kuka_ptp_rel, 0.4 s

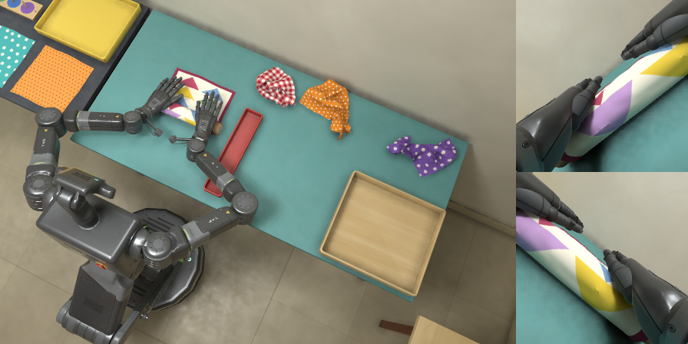R joints 79 36 -90 103 3 -55 84, 628 -74 -3, 50 12 -86, 84 18 51, 28, tips 51 105 74, 27 143 97, 4 154 102, -17 145 98, -40 123 85. L joints 73 38 -82 104 2 -55 79, 628 89 -3, 50 -11 -86, -84 17 -52, 29, tips 56 -104 74, 27 -143 96, 4 -153 102, -18 -145 98, -40 -123 85. Torso joints 184. Base. Camera 71 -559 1626, 25 11 -96, 43 -90 1

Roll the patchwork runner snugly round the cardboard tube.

R: PTP_REL {A1 0.54, A2 -1.13, A3 0.34, A4 -3.08, A5 0.94, A6 1.81, A7 -1.01}
R: GRIP(28.6)
L: PTP_REL {A1 0.50, A2 -1.11, A3 0.34, A4 -3.01, A5 0.84, A6 1.84, A7 -0.80}
L: GRIP(29.4)
L: SET_thumb({thumb_x -0.6, thumb_y 0.1, thumb_z 0.9})
